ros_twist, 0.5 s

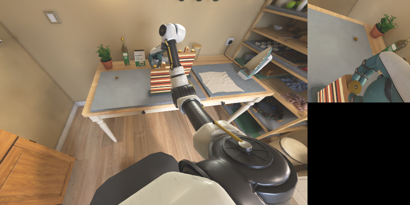R 619 -352 293, 0 0 -100, 83 55 0, 21, tips 15 28 124, 24 65 126, 7 64 126, -10 41 66, -21 39 60. Base. Head -29 49. Camera 81 -42 666, 55 -31 -78, -48 -88 2

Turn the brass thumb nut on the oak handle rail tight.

twist: {linear: {x: -0.002, y: 0.000, z: 0.000}, angular: {x: 0.02, y: 0.00, z: -2.02}}
gripper: {position: 0.004}
thumb: {thumb_x: 0.002, thumb_y: 0.016, thumb_z: -0.002}
index: {index_x: -0.002, index_y: -0.007, index_z: -0.002}
middle: {middle_x: 0.000, middle_y: -0.007, middle_z: -0.002}
ring: {ring_x: 0.000, ring_y: 0.000, ring_z: -0.011}
little: {little_x: 0.002, little_y: 0.002, little_z: -0.009}
cmd_vel: {linear: {x: 0.000, y: 0.000}, angular: {z: 0.000}}
head: {pan: 0.00, tilt: 0.00}
